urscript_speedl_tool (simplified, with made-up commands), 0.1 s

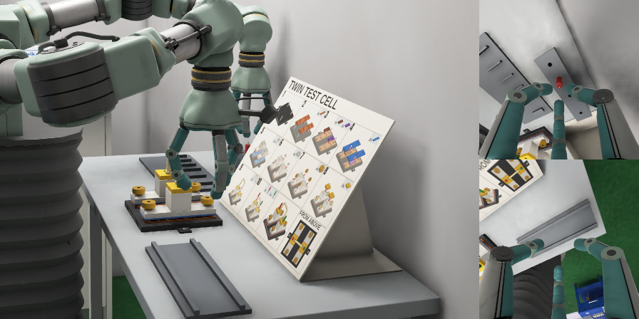R -33 364 1180, 1 100 0, -64 1 -77, 55, tips 0 -36 146, 31 18 147, -31 17 147. L 38 425 1812, 0 100 0, 95 0 32, 25, tips 0 21 147, 17 -11 147, -18 -10 147. Base. Camera 535, 1 27 96, 100 -4 0

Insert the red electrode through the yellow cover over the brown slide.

right: speedl(in_tool([0.000, 0.000, 0.000, 0.00, 0.00, 0.00]), a=5)
right: rq_move(156)
right: set_thumb([0.000, 0.000, 0.000])
right: set_index([0.000, 0.000, 0.000])
right: set_middle([0.000, 0.000, 0.000])
left: speedl(in_tool([-0.002, 0.001, 0.085, 0.00, 0.00, 0.00]), a=5)
left: rq_move(209)
left: set_thumb([0.000, 0.000, 0.000])
left: set_index([0.000, 0.000, 0.000])
left: set_middle([0.000, 0.000, 0.000])
set_base([0.000, 0.000, 0.00])
